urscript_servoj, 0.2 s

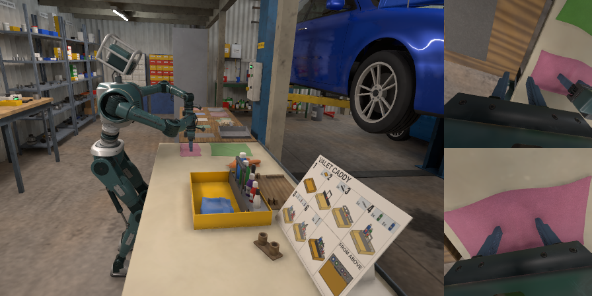R joints 68 12 -81 84 69 -92 69, 457 -1 14, 0 0 -100, 1 -100 0, 70. L joints 101 45 -105 104 -84 81 -117, 455 196 115, 0 -1 -100, 10 -99 1, 36. Torso joints 406. Base. Camera 361 -1726 588, 17 93 -31, 99 -16 4
servoj([1.1913, 0.2138, -1.4125, 1.4648, 1.1961, -1.6027, 1.2097]) # right
rq_move(92) # right
servoj([1.7566, 0.7935, -1.8355, 1.8181, -1.4703, 1.4060, -2.0427]) # left
rq_move(172) # left
set_torso([0.406])
set_base([0.000, 0.000, 0.0000])

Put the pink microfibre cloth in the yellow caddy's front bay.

servoj([1.1853, 0.2105, -1.4173, 1.4545, 1.1920, -1.5964, 1.2049]) # right
servoj([1.7557, 0.7922, -1.8355, 1.8145, -1.4694, 1.4062, -2.0451]) # left
set_base([0.000, 0.000, 0.0002])
